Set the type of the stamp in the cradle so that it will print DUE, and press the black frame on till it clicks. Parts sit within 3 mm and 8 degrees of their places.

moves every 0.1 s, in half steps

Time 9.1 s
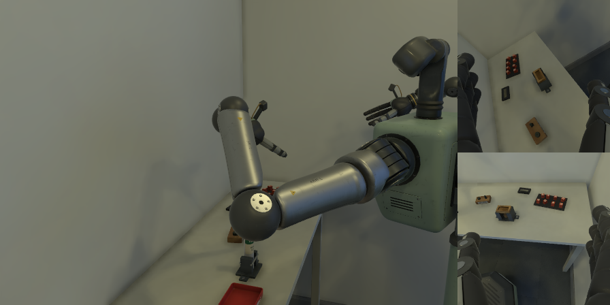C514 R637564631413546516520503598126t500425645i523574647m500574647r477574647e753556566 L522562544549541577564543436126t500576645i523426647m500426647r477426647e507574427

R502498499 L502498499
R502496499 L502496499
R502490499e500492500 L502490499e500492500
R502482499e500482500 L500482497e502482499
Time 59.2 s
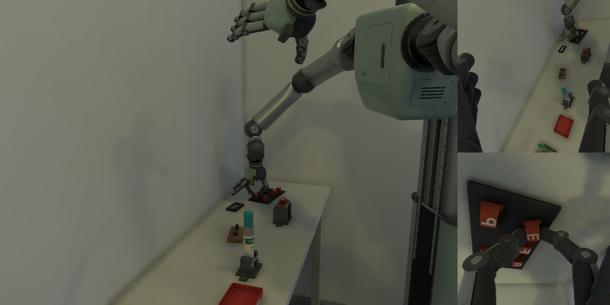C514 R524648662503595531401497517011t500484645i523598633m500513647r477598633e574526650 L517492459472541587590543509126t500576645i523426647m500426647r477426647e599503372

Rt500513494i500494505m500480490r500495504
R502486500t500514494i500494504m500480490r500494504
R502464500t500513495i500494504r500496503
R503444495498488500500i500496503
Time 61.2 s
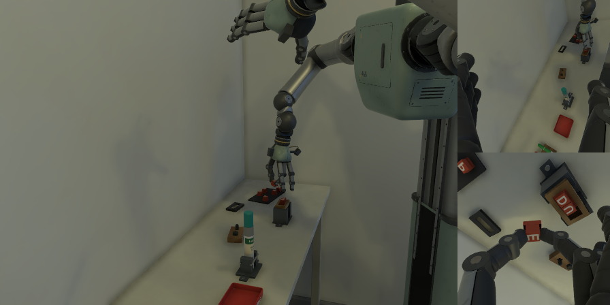C514 R539618613483598500558510419010t500485645i523578645m500512647r477583643e591504661 L517492459472541587590543509126t500576645i523426647m500426647r477426647e599503372

R522494445475420493500
R518508451472428498500
R516528454471432502500
R511542468479452504500
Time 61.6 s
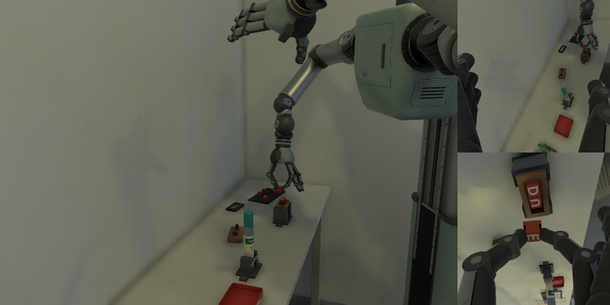C514 R542622602491596474591497458010t500485645i523578645m500512647r477583643e591503661 L517492459472541587590543509126t500576645i523426647m500426647r477426647e599503372

R507544485489476504500
R503528496
R502512500
R502502500500500500500
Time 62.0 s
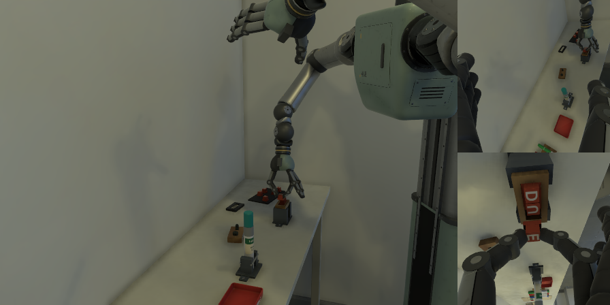C514 R543627601491595471593497464010t500485645i523578645m500512647r477583643e590507660 L517492459472541587590543509126t500576645i523426647m500426647r477426647e599503372

hold
hold
R502500498
R503504496498500500500
R505508497
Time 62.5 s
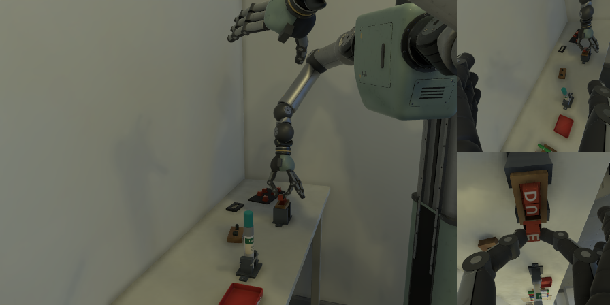C514 R543628601491595470593497464010t500485645i523578645m500512647r477583643e589508660 L517492459472541587590543509126t500576645i523426647m500426647r477426647e599503372

R502510498
R502510500
R502508502
R504508503
